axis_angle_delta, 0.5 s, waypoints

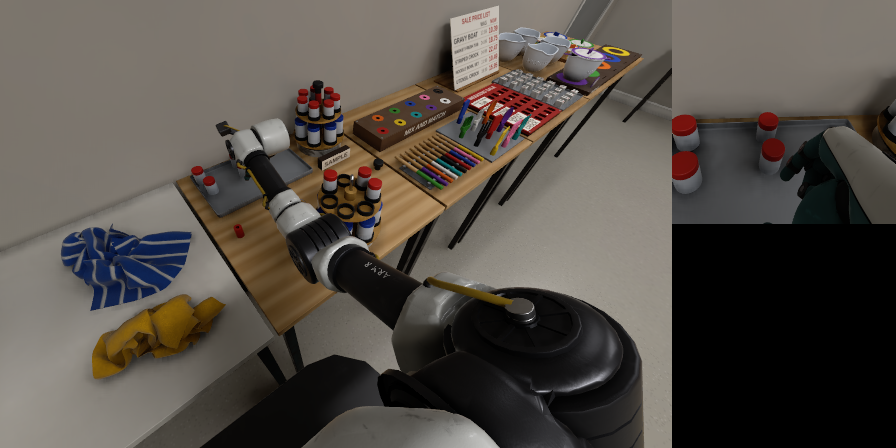R 742 -232 91, 19 36 -91, 89 -46 0, 28, tips 15 17 125, 15 76 126, 7 44 74, -10 40 66, -22 39 60. Base. Head -37 48. Camera 84 -48 630, 49 -40 -78, -59 -80 3

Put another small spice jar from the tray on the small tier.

position: 0.0 -0.1 -0.1; rotation: -0.45 0.69 0.56 0.1; gripper: 2.7; thumb: 0.0 0.0 0.0; index: 0.0 0.0 0.0; middle: 0.0 0.0 -0.1; ring: 0.0 0.0 0.0; little: 0.0 0.0 -0.1
base: 0.5 -7.2 8.4
head: 0.1 0.0
